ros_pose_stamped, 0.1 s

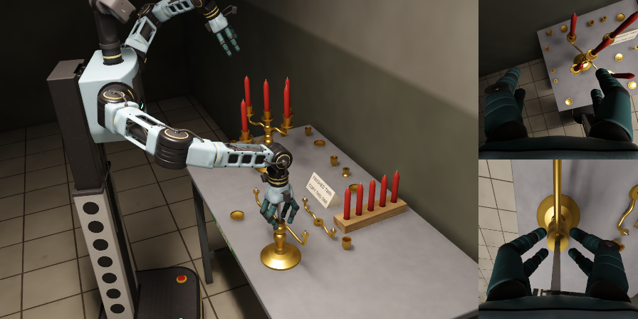R 532 -384 908, -1 -2 -100, 91 42 -1, 32, tips 19 -24 131, 19 24 131, -19 25 131, -19 -24 131. L 463 320 1260, 45 10 -89, -1 -99 -11, 110, tips 19 63 132, 19 -63 131, -19 -63 131, -19 63 131. Base. Camera 366 -1599 1828, 4 87 -50, 99 -9 -7
right_pose: {position: {x: 0.5320, y: -0.3835, z: 0.9077}, orientation: {x: 0.538, y: 0.843, z: -0.008, w: 0.002}}
right_gripper: {position: 0.0322}
right_thumb: {thumb_x: 0.0189, thumb_y: -0.0243, thumb_z: 0.1308}
right_index: {index_x: 0.0186, index_y: 0.0241, index_z: 0.1309}
right_middle: {middle_x: -0.0186, middle_y: 0.0246, middle_z: 0.1311}
right_ring: {ring_x: -0.0186, ring_y: -0.0243, ring_z: 0.1311}
left_pose: {position: {x: 0.4627, y: 0.3195, z: 1.2596}, orientation: {x: -0.971, y: 0.018, z: -0.233, w: 0.053}}
left_gripper: {position: 0.1101}
left_thumb: {thumb_x: 0.0186, thumb_y: 0.0628, thumb_z: 0.1315}
left_index: {index_x: 0.0186, index_y: -0.0635, index_z: 0.1315}
left_middle: {middle_x: -0.0186, middle_y: -0.0635, middle_z: 0.1315}
left_ring: {ring_x: -0.0186, ring_y: 0.0635, ring_z: 0.1315}
base: {forward: 0.0000, left: 0.0000, turn_left: 0.000}

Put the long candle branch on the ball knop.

right_pose: {position: {x: 0.5318, y: -0.3842, z: 0.9189}, orientation: {x: 0.538, y: 0.843, z: -0.008, w: 0.003}}
right_gripper: {position: 0.0321}
right_thumb: {thumb_x: 0.0189, thumb_y: -0.0242, thumb_z: 0.1309}
right_index: {index_x: 0.0186, index_y: 0.0247, index_z: 0.1308}
right_middle: {middle_x: -0.0186, middle_y: 0.0245, middle_z: 0.1312}
right_ring: {ring_x: -0.0186, ring_y: -0.0241, ring_z: 0.1312}
left_pose: {position: {x: 0.4801, y: 0.3336, z: 1.2290}, orientation: {x: -0.967, y: 0.133, z: -0.216, w: 0.024}}
left_gripper: {position: 0.0893}
left_thumb: {thumb_x: 0.0186, thumb_y: 0.0518, thumb_z: 0.1315}
left_index: {index_x: 0.0186, index_y: -0.0525, index_z: 0.1315}
left_middle: {middle_x: -0.0186, middle_y: -0.0525, middle_z: 0.1315}
left_ring: {ring_x: -0.0186, ring_y: 0.0525, ring_z: 0.1315}
base: {forward: 0.0001, left: 0.0000, turn_left: 0.000}
